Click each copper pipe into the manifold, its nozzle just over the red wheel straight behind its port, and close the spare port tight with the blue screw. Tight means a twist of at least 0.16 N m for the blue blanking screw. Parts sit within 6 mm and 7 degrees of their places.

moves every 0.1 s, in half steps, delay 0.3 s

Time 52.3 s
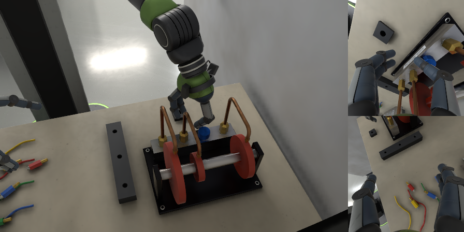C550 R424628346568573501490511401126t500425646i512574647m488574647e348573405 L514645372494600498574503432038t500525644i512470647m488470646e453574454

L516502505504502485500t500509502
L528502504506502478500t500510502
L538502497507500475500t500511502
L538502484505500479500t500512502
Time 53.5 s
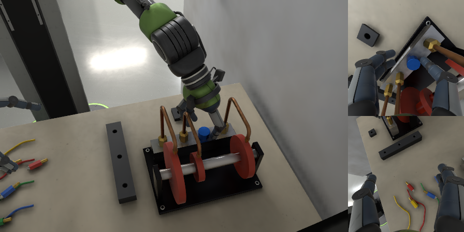C550 R424628346568573501490511401126t500425646i512574647m488574647e348573405 L520646366506600502573497432053t500540646i512470647m488470646e456572447

L469498528495500516500t500489499
L478500541498500507500t500487499
L491502552502498496500t500486498
L508504551505498486500t500487498
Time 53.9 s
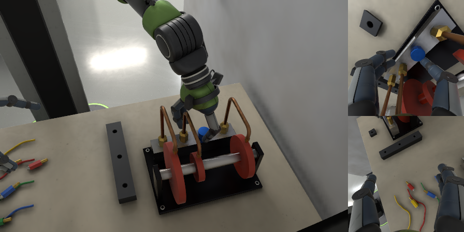C550 R423628346568573501490511401126t500425646i512574647m488574647e348573406 L515645364493600498573504432052t500539646i512470647m488470646e457571447

L526504548507496480500t500491498
L537504527507498475500t500498499
L543508511509498471500t500503501
L542506489509500471500t500506501
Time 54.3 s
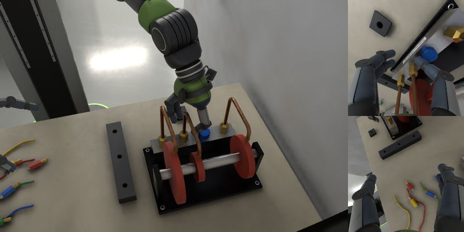C550 R423628346568573501490511401126t500425646i512574647m488574647e348573406 L512645369493600498572504431039t500526645i512470647m488470646e454574452

L536502471506500478500t500507501
L520498463t500505501
L501496462498500501500
L485494469495500514500
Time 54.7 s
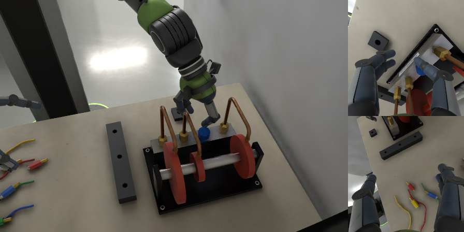C550 R424628346568573501490511401126t500425646i512574647m488574647e348573405 L519647373507600502573496432039t500526645i512470647m488470646e453574453

L474494475492500523500
L464494482493500528500
L456494488493500530500
L452494503493500530500t500495499
